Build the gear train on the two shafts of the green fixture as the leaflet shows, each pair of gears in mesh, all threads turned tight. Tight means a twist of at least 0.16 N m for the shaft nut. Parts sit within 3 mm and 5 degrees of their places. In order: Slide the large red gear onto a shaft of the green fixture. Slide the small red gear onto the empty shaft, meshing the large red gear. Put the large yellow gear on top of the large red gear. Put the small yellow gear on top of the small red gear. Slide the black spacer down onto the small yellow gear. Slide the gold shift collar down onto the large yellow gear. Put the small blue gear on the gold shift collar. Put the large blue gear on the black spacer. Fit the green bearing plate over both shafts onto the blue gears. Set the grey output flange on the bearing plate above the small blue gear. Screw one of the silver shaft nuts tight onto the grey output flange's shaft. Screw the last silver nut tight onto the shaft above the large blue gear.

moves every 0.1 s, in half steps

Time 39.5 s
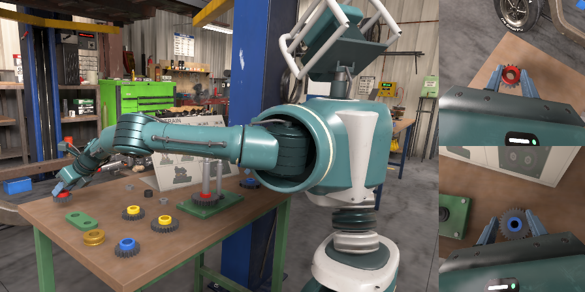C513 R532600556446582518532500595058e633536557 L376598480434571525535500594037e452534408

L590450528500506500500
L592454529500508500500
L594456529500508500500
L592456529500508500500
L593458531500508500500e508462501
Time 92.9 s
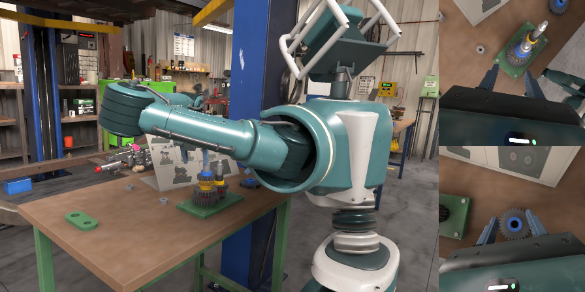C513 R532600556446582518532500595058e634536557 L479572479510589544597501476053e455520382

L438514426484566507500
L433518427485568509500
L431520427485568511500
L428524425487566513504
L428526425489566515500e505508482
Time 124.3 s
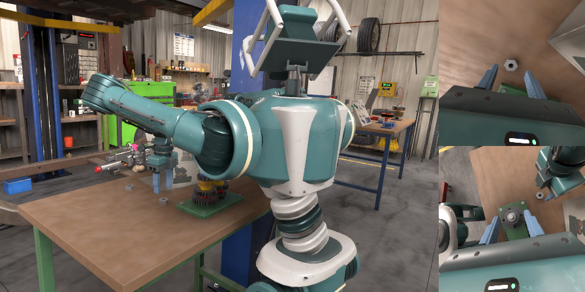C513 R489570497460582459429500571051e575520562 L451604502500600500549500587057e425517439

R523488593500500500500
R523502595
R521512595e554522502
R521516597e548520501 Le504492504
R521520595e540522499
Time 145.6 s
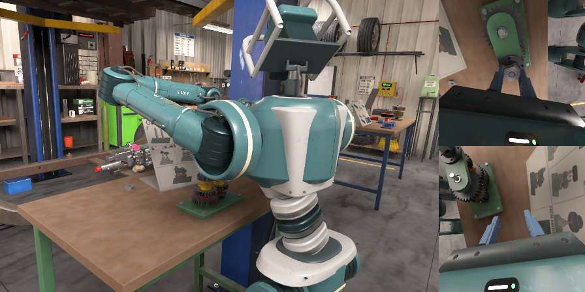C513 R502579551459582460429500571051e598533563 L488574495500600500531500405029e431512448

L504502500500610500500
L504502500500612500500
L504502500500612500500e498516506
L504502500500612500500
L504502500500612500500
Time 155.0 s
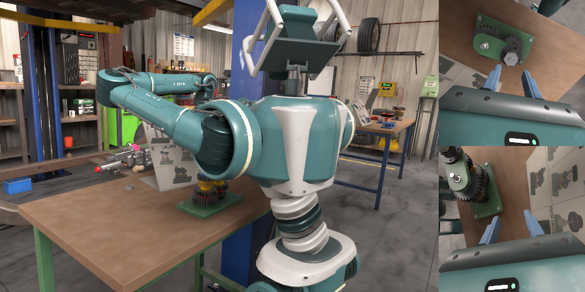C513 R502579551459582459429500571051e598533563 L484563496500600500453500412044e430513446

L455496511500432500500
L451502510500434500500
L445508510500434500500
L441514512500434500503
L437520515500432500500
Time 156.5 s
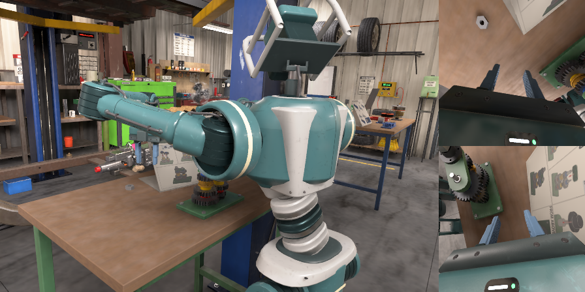C513 R502579551459582460429500571051e598533563 L434583510500600500599500487050e423521436

L448538534502434500500
L452538536500432500500
L457538537500432500503
L457540539500434502500
L461540543500434502500
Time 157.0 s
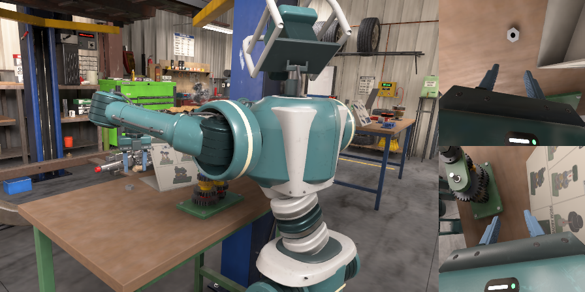C513 R502579551459582460429500571051e598533563 L421594520500600499587500549053e426527445

L465542547502434500500
L467540546502434500500
L473536542500440500500
L481530536500452502503
L490518523502472502500
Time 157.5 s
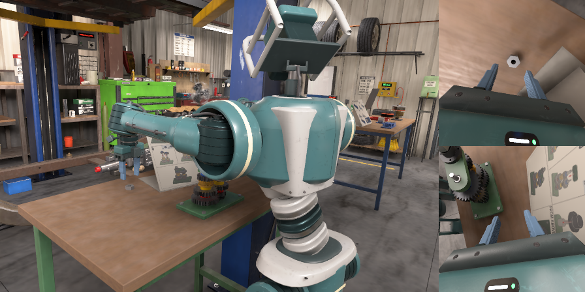C513 R502579551459582460429500571051e598533563 L414603530500600499552500585056e433535459

L497506510
L498500502
hold
hold
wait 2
L500506500500512500500
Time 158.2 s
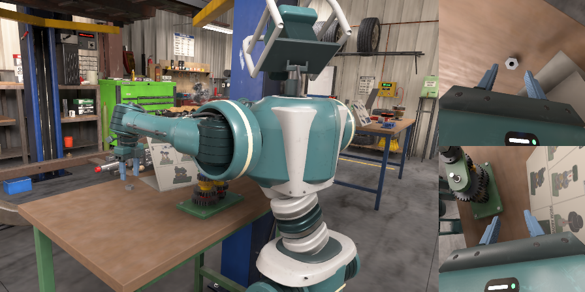C513 R502579551459582459429500571051e598533563 L414604531500600500550500587056e433536460

L500514500498526500500
L500518500498532500500
L500518502500532500500
L500516500502530500500
L500516500500530500500
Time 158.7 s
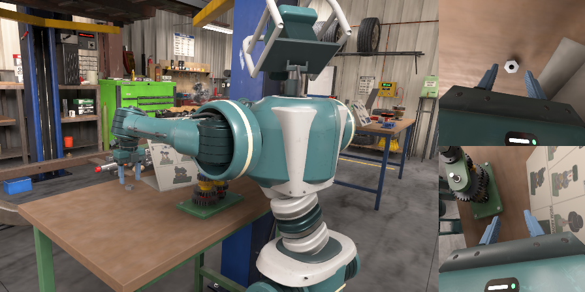C513 R502579551459582459429500571051e598533563 L413608531500600500572500569056e434538460

L500522500500530500500
L500526502500526500500
L498526500500516500500
L500524500
L500516498
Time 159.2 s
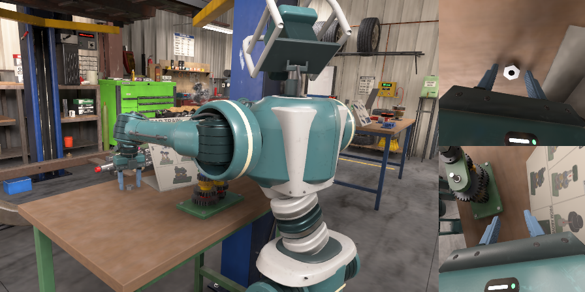C513 R502579551459582459429500571051e598533563 L414615531500600500583500556056e435542462

L500506500
hold
L500500500500500500462
hold
hold
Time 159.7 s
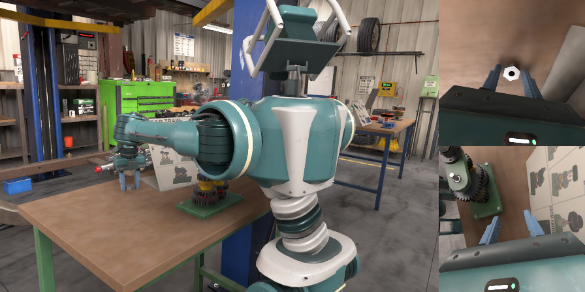C513 R502579551459582459429500571051e598533563 L414615531500600500583500556040e435543462

hold
hold
hold
hold
hold
L502476494500496500500
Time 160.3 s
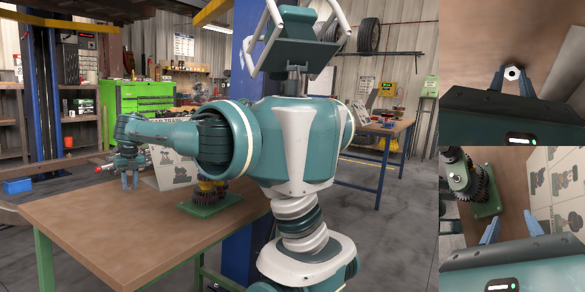C513 R502579551459582459429500571051e598533563 L414615531500600500583500556029e435543462

L507450483500492500500e478458474
L521432464500482500500e466438450
L538428449500470500500e461438433
L554428446500466498500e467444432
L567428453500466498500
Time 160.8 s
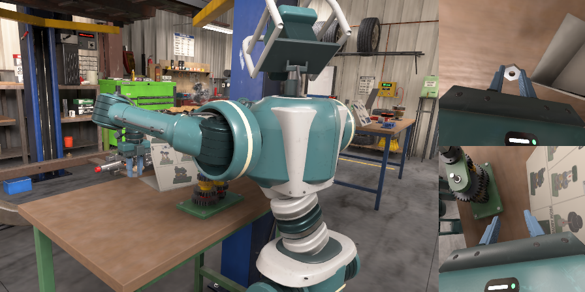C513 R502579551459582459429500571051e598533563 L421598522500600501570500572029e427528448

L579438460498466498500
L586442470498466498500
L591446477498468498500
L595448483498468498500
L597452489498470500500
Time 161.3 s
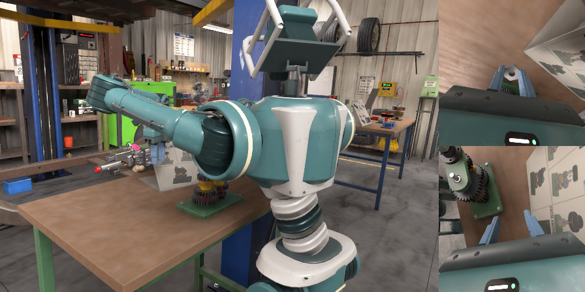C513 R502579551459582459429500571051e598533563 L447581514500600500542500591029e427517442

L598456491498472500500
L598460493500474498500
L602460495500474498500
L602464495500472500500e536458531
L602468495500472500500e541458533
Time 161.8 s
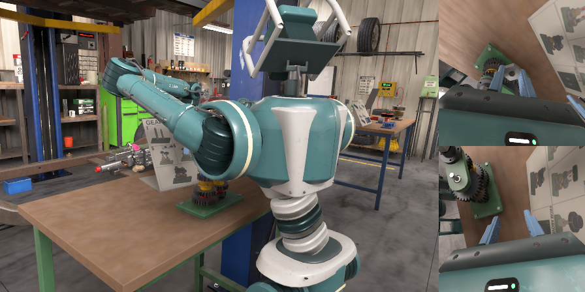C513 R502579551460582459429500571051e598533563 L471571512499600500520500598029e434507448

L602474495500470498500e545462537
L604480496500470498500
L606490496500468498500
L600502495500468500500
L576512494500472500500
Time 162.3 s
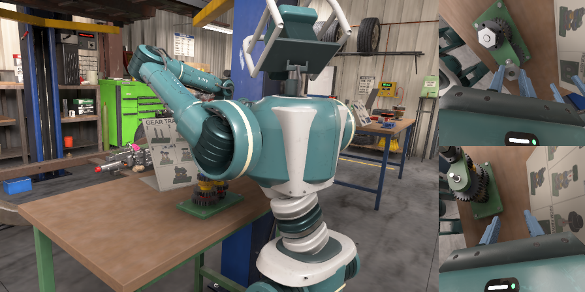C513 R502579551460582459429500571051e598533563 L500567511500600500491500600029e448497459

L550516496500480498500
L526512498500490498500
L510506499
hold
hold
L500500500
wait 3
L500500500
hold
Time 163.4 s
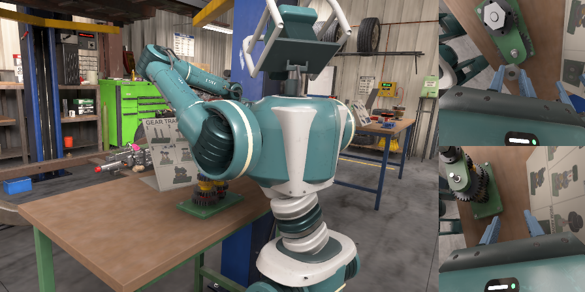C513 R502579551459582459429500571051e598533563 L507570511500600500482500598029e452497463

hold
L490502499
L474506496
L468510494
L471516494
L484518497
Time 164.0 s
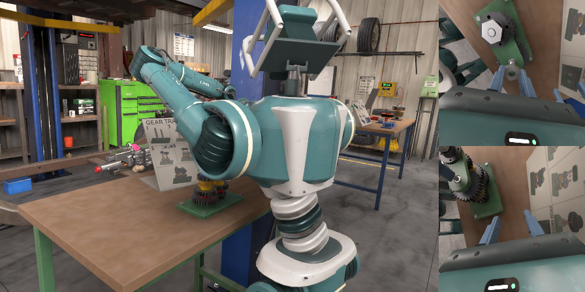C513 R502579551459582459429500571051e598533563 L501572509500600500482500598029e448498460

L492516499
L498514500
L500512500
L500512500
L500512500
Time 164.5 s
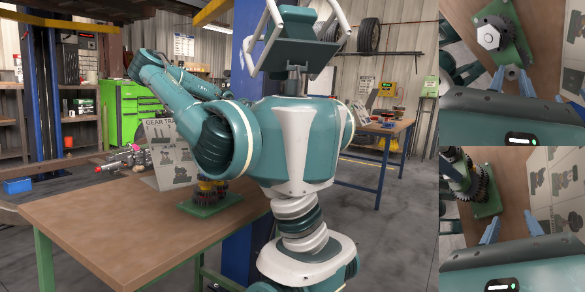C513 R502579551459582459429500571051e598533563 L500576509500600500482500598029e447500461

L500510500
hold
hold
L500504500500532500500
L500504500500566500500
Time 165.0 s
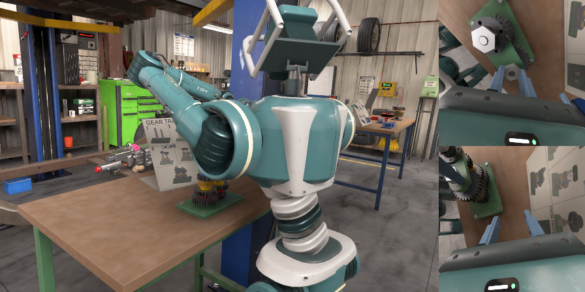C513 R502579551459582459429500571051e598533563 L500577509500600500497500600029e447501461

L500504500500592500500
L500504500500606500500
L500504500500612502500
L500504500500612502500
L500504500500612500500
